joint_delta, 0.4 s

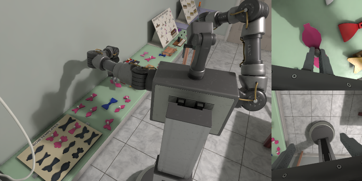R joints 149 -8 -132 98 -29 51 -157, 457 11 1309, 0 0 -100, 0 -100 0, 110. L joints 76 69 -91 82 -74 -3 -48, 452 582 975, 0 0 -100, 51 -86 0, 13. Torso joints 881. Base. Camera -660 65 1953, 72 22 -66, 29 -96 0

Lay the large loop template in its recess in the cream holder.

L506632538677451498695487
